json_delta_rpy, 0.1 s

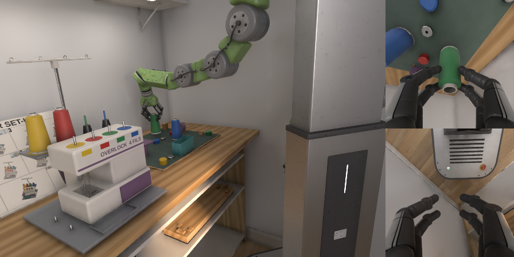R 230 -118 649, 0 0 -100, 0 100 0, 40, tips 18 -28 146, 18 28 147, -18 28 147, -18 -28 147. L 639 509 922, 35 -17 -92, 43 90 0, 30, tips 18 23 146, 18 -23 146, -18 -21 145, -18 21 145. Base. Camera -758 586 1236, 94 -20 -27, -22 -97 -7

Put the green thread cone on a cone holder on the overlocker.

{"left": {"position": {"x": -11.5, "y": 3.9, "z": 18.2}, "rotation": {"roll": 0.1, "pitch": 0.5, "yaw": 1.5}, "grip": 0.11, "thumb": {"thumb_x": 0.1, "thumb_y": -1.5, "thumb_z": -0.7}, "index": {"index_x": 0.0, "index_y": 2.1, "index_z": -0.9}, "middle": {"middle_x": 0.0, "middle_y": 2.3, "middle_z": -1.1}, "ring": {"ring_x": 0.0, "ring_y": -2.2, "ring_z": -0.8}}}
